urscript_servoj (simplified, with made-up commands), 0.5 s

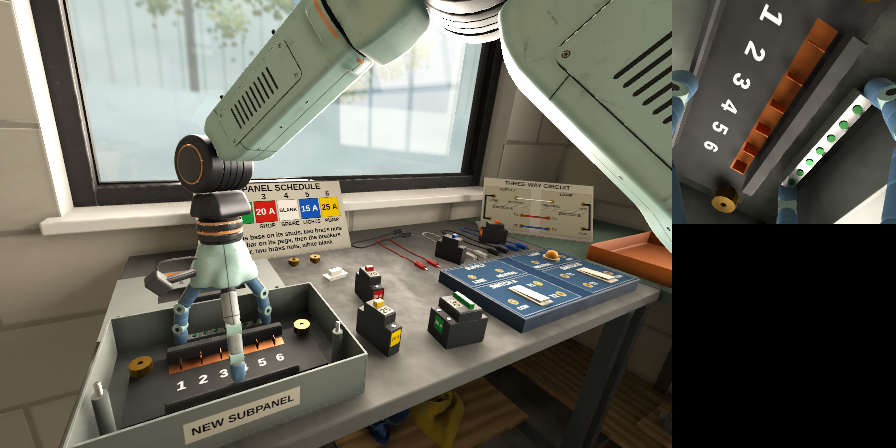R joints -24 30 88 0 58 33, 450 224 27, -13 3 -99, 98 -17 -14, 134, tips 0 -78 147, 61 40 148, -61 40 148. Torso joints 175. Base. Camera 59 332 330, 76 -57 -30, -59 -81 5
servoj([-0.4120, 0.5281, 1.5376, 0.0017, 1.0156, 0.5822])
rq_move(15)
set_thumb([0.000, -0.078, 0.147])
set_index([0.061, 0.040, 0.148])
set_middle([-0.061, 0.040, 0.148])
set_torso([0.175])
set_base([0.000, 0.000, 0.0000])

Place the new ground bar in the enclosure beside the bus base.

servoj([-0.4103, 0.5292, 1.5346, 0.0023, 1.0151, 0.5809])
rq_move(8)
set_index([0.063, 0.043, 0.147])
set_middle([-0.065, 0.040, 0.147])
